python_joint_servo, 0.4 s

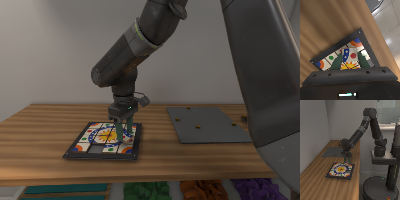R joints -47 40 85 0 55 -11, 453 325 65, 0 -1 -100, -85 53 -1, 47. Torso joints 456. Base. Camera -71 276 387, 94 -7 -34, -6 -100 3
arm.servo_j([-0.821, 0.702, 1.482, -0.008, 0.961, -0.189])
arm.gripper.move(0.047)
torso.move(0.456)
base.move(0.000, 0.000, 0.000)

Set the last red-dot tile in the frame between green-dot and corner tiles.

arm.servo_j([-0.952, 0.799, 1.325, -0.007, 1.016, -0.373])
arm.gripper.move(0.038)
